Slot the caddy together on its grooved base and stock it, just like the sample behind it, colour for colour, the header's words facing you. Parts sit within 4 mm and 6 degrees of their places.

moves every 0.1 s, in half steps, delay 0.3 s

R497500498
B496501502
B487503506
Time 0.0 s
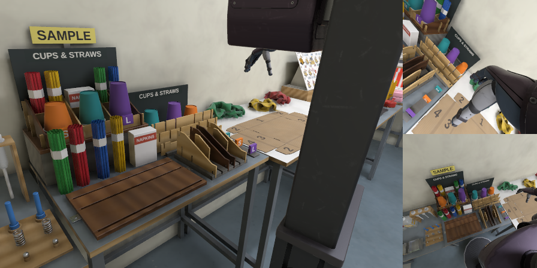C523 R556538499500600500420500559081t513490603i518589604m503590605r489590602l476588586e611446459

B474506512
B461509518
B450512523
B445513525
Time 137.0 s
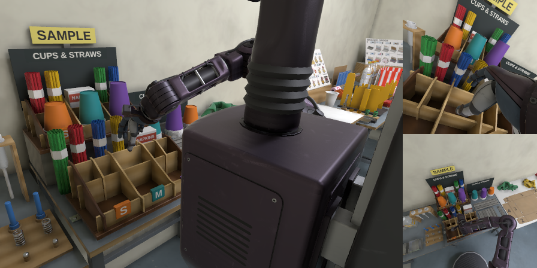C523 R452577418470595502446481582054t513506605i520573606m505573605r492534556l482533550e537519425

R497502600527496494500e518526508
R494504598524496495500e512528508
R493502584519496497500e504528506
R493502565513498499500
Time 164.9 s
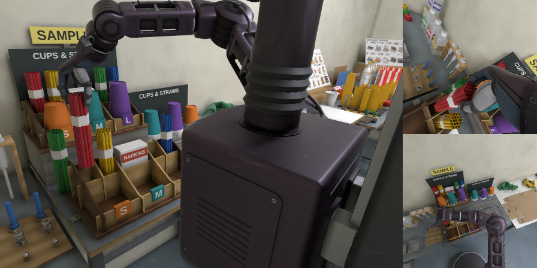C523 R429548396500600501404500527033t513515605i520561606m505560606r492536548l481535543e516500409

R500576496
R500570496
R501552498
R502536496
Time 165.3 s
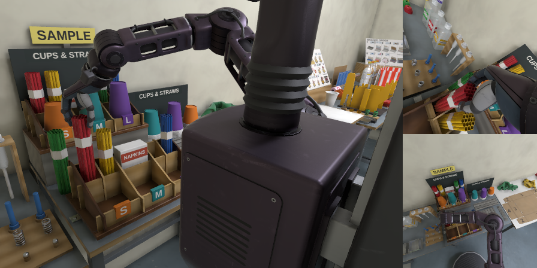C523 R428562396500600501404500527033t513515605i520561606m505560606r492536548l481535543e514504411

hold
R500504496
hold
hold
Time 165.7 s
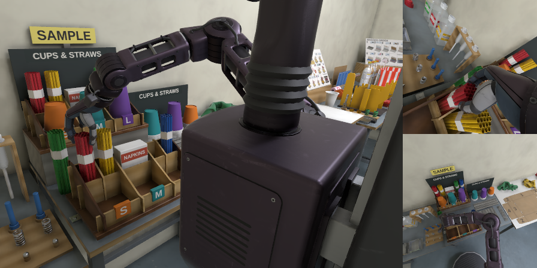C523 R429570396500600501404500527033t513515605i520561606m505560605r492536548l481535543e512508413

R500502500
Rt500505499i500498499m500497499
Rt501500500i500499500m500499500
R499504497t500498500i500502500m500502500
Rt500496500i500505500m500505500
Rt500491500i500513500m500513500r500500501l500500501
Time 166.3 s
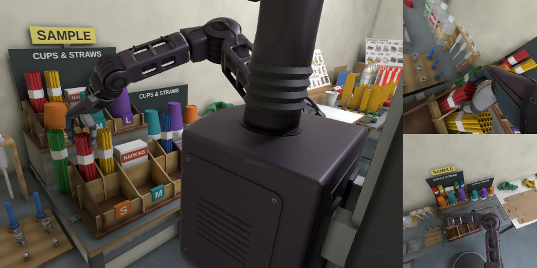C523 R429570396500600501404500527034t513514604i520561605m505560605r492536548l481535543e512508413

R501498498t500493500i500510500m500510500r500498503l501498504
Rt500497500r500497504l500499503
Ri500501500r500499505l501498504
Rl500499503
